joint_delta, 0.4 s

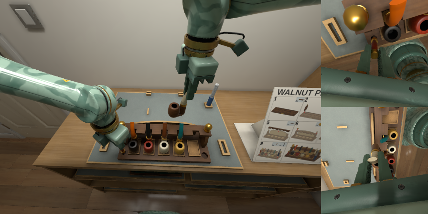R joints 139 22 -111 103 -85 94 -58, 444 -72 277, 1 0 -100, -98 -19 -1, 14. L joints 124 39 -123 135 112 -76 81, 357 156 107, 0 -1 -100, -50 -86 1, 15. Torso joints 271. Base. Camera 173 3 506, 68 2 -73, 3 -100 0

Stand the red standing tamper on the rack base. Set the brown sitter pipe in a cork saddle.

R501521506524493505334486 L500500500500500500500485 B500500500
